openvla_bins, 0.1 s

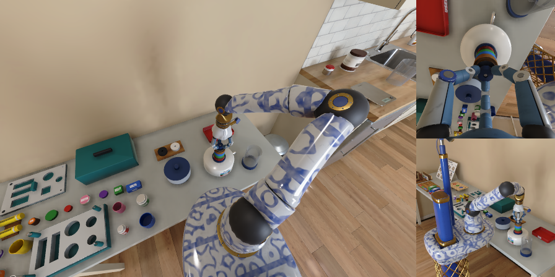R 59 30 776, -1 61 80, 12 79 -60, 24, tips 0 -20 146, 17 11 146, -17 10 147. Base. Head -17 53. Camera 830, 0 -61 -80

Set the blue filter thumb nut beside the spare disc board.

128 128 128 129 103 95 16 128 128 128 128 128 128 128 128 128 128 128 128 128 128
